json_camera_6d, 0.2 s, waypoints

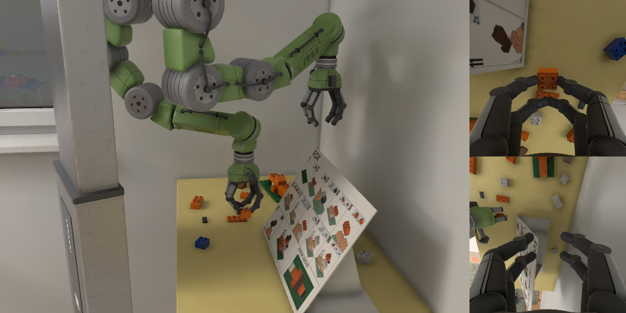R 256 -107 1276, 0 95 32, 96 -8 27, 42, tips 18 -29 147, 18 29 146, -18 28 146, -18 -28 147. L 25 154 1327, -1 94 33, -96 9 -27, 25, tips 19 20 145, 18 -21 146, -18 -4 140, -18 6 141. Base. Camera 654, 1 -94 -33
{"right": {"position": [0.256, -0.107, 1.276], "rotation": [-0.279, -0.304, 0.911, 0.960, -0.084, 0.266], "gripper": 0.042, "thumb": [0.018, -0.029, 0.147], "index": [0.018, 0.029, 0.146], "middle": [-0.018, 0.028, 0.146], "ring": [-0.018, -0.028, 0.147]}, "left": {"position": [0.025, 0.154, 1.327], "rotation": [0.287, 0.319, -0.903, -0.958, 0.085, -0.274], "gripper": 0.025, "thumb": [0.019, 0.020, 0.145], "index": [0.018, -0.021, 0.146], "middle": [-0.018, -0.004, 0.140], "ring": [-0.018, 0.006, 0.141]}, "base": [0.000, 0.000, 0.000]}

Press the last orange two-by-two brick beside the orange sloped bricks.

{"right": {"position": [0.256, -0.107, 1.274], "rotation": [-0.278, -0.305, 0.911, 0.960, -0.084, 0.266], "gripper": 0.042, "thumb": [0.018, -0.029, 0.147], "index": [0.018, 0.029, 0.147], "middle": [-0.018, 0.028, 0.147], "ring": [-0.018, -0.029, 0.147]}, "left": {"position": [0.025, 0.154, 1.326], "rotation": [0.286, 0.321, -0.903, -0.958, 0.085, -0.273], "gripper": 0.010, "thumb": [0.019, -0.010, 0.130], "index": [0.018, 0.022, 0.122], "middle": [-0.018, 0.020, 0.126], "ring": [-0.018, -0.018, 0.126]}, "base": [0.020, 0.049, 0.002]}
